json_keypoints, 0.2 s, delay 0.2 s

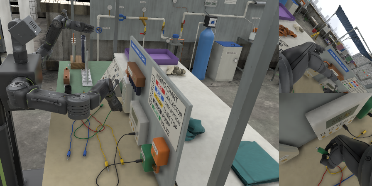R 551 -70 152, 12 66 -74, 52 -67 -52, 3, tips 14 28 90, 15 49 91, 6 38 53, -9 36 47, -18 35 43. L 396 306 531, 48 -88 0, -87 -47 16, 81, tips 13 10 103, 18 -89 104, 3 -89 105, -11 -90 102, -24 -88 86. Base. Camera 317 -1246 879, 26 85 -46, 96 -25 10
{"right": {"points": [536.7, -150.0, 240.8, 545.1, -62.7, 158.1, 557.0, -78.0, 146.3], "thumb": [14.2, 28.0, 90.2], "index": [15.2, 49.0, 91.5], "middle": [5.5, 37.6, 52.9], "ring": [-8.6, 35.8, 46.9], "little": [-18.2, 34.8, 42.9]}, "left": {"points": [338.8, 411.9, 531.4, 352.1, 282.7, 539.2, 439.5, 329.9, 523.0], "thumb": [12.6, 10.3, 103.3], "index": [17.8, -89.0, 104.3], "middle": [3.3, -89.5, 105.3], "ring": [-10.6, -90.1, 102.1], "little": [-23.7, -87.9, 85.8]}, "base": [0.0, 0.0, 0.000]}

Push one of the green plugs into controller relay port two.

{"right": {"points": [519.1, -295.2, 193.4, 547.7, -196.5, 130.6, 552.7, -209.3, 116.0], "thumb": [16.5, 40.6, 83.6], "index": [17.7, 37.0, 84.0], "middle": [5.5, 37.6, 53.0], "ring": [-8.9, 35.6, 47.0], "little": [-17.8, 34.8, 43.2]}, "left": {"points": [338.6, 411.4, 531.5, 352.1, 282.2, 539.2, 439.4, 329.5, 523.1]}, "base": [-0.1, -0.2, 0.000]}
